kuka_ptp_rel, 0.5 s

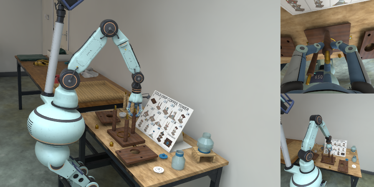R joints 18 21 122 6 28 106, 362 -129 162, 0 0 -100, -63 -78 0, 20, tips 0 -18 145, 16 8 146, -15 9 146. Torso joints 248. Base. Camera -547 -1575 839, 52 80 -30, 85 -52 9

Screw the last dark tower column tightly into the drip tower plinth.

PTP_REL {A1 -0.07, A2 0.12, A3 -0.03, A4 -0.28, A5 -0.16, A6 57.64}
GRIP(23.1)
